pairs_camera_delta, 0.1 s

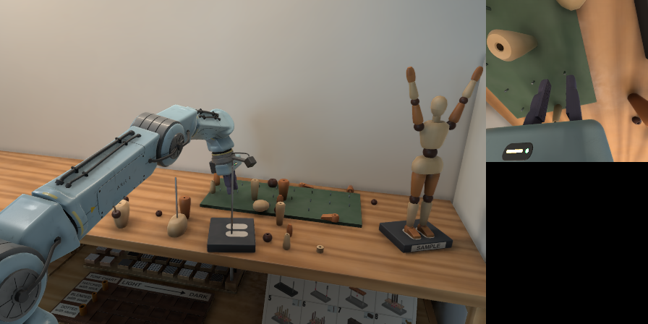R -37 82 1202, 20 95 25, -35 31 -88, 26. Camera 541, 2 -94 -34

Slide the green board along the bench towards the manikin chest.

position x=+1 y=+0 z=+0 rotation rx=-0.3 ry=-4.2 rz=-2.8
